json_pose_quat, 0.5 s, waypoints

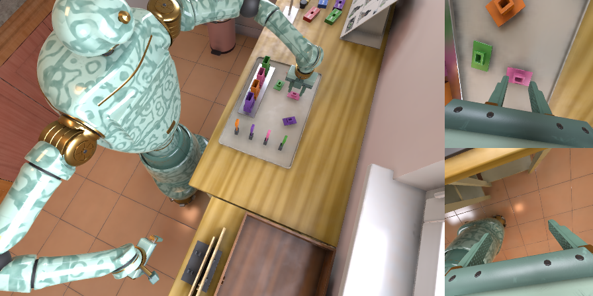R 309 -451 794, 0 0 -100, 0 -100 0, 110. L 542 398 829, 0 0 -100, 100 -1 0, 39. Base. Camera 575 -253 1696, -22 30 -93, 89 44 -7
{"right": {"position": [0.309, -0.451, 0.794], "rotation": [0.000, 1.000, 0.000, 0.000], "gripper": 0.110}, "left": {"position": [0.542, 0.398, 0.829], "rotation": [0.001, -0.709, -0.705, 0.001], "gripper": 0.039}, "base": [0.000, 0.000, 0.000]}

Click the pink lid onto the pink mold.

{"right": {"position": [0.309, -0.450, 0.794]}, "left": {"position": [0.540, 0.399, 0.808], "rotation": [-0.002, -0.713, -0.702, -0.001]}}
